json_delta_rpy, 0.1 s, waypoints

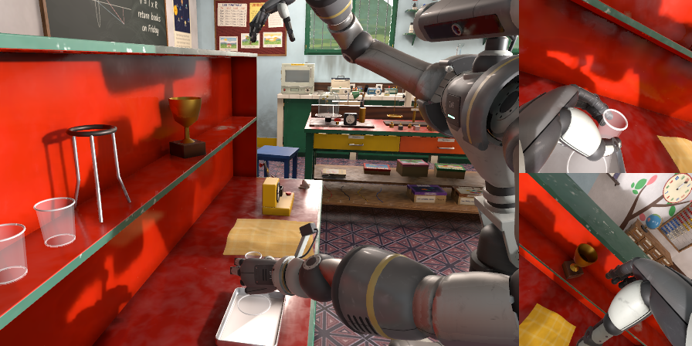R 584 -173 1343, 0 0 -100, 100 0 0, 81, tips 13 -10 103, 18 89 104, 3 90 105, -11 90 102, -24 88 86. L 569 166 895, 23 -87 -43, -97 -26 1, 25, tips 13 -21 104, 19 -59 105, 5 -58 104, -8 -35 47, -18 -35 43. Camera 438 846 1291, 17 -94 -28, -98 -17 0

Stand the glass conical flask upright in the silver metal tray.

{"right": {"position": {"x": -0.4, "y": -0.2, "z": 0.2}, "rotation": {"roll": -0.1, "pitch": 0.1, "yaw": -0.1}}, "left": {"position": {"x": -0.1, "y": 0.1, "z": -12.6}, "rotation": {"roll": -0.7, "pitch": -0.6, "yaw": 0.1}, "grip": 0.13, "thumb": {"thumb_x": 1.3, "thumb_y": -17.6, "thumb_z": -5.2}, "index": {"index_x": -0.7, "index_y": 7.9, "index_z": -2.0}, "middle": {"middle_x": -0.2, "middle_y": 9.5, "middle_z": -3.2}, "ring": {"ring_x": -0.4, "ring_y": 0.6, "ring_z": 0.8}, "little": {"little_x": 0.8, "little_y": 0.9, "little_z": 0.6}}}
